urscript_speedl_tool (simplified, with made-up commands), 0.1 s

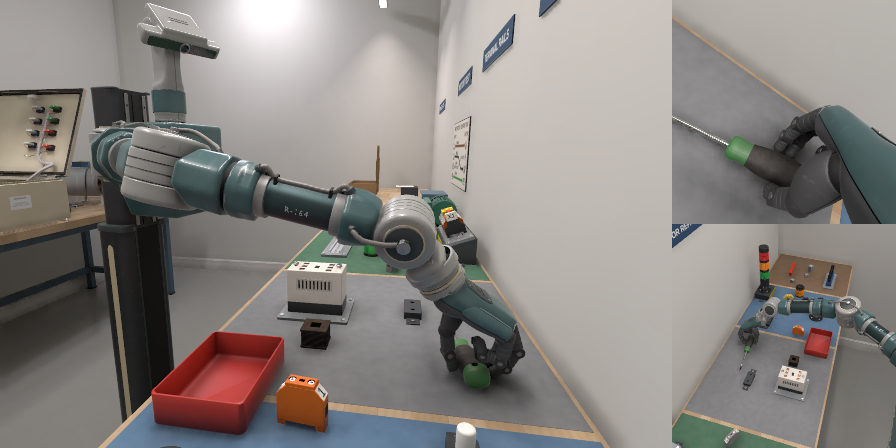R 188 284 468, 0 99 14, 100 1 -8, 36, tips 15 21 125, 24 71 126, 6 72 125, -10 40 66, -22 39 59. Base. Camera 302, 0 19 98, 100 0 0

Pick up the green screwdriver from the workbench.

speedl(in_tool([0.000, 0.000, 0.000, 0.00, 0.00, 0.00]), a=5)
rq_move(182)
set_thumb([0.000, 0.015, 0.000])
set_index([-0.001, -0.020, 0.000])
set_middle([0.000, -0.012, 0.000])
set_ring([0.000, 0.000, 0.000])
set_little([0.000, 0.000, 0.000])
set_base([0.000, 0.000, 0.00])
